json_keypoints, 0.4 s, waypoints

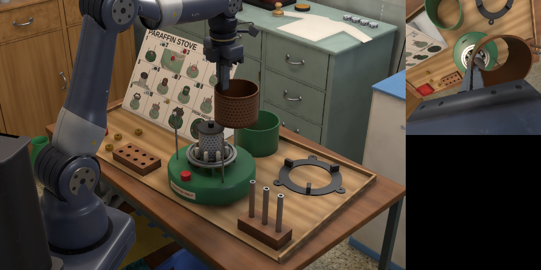R 487 -224 302, 0 0 -100, -57 -82 0, 3. Base. Camera -803 -616 946, 81 28 -51, 32 -95 -2
{"arm": {"points": [487.4, -223.7, 421.9, 493.9, -214.4, 301.9, 480.9, -233.3, 301.9]}, "base": [0.0, 0.0, 0.000]}

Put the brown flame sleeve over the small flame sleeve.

{"arm": {"points": [488.2, -156.2, 418.5, 493.7, -147.7, 298.5, 482.4, -164.2, 298.5]}}
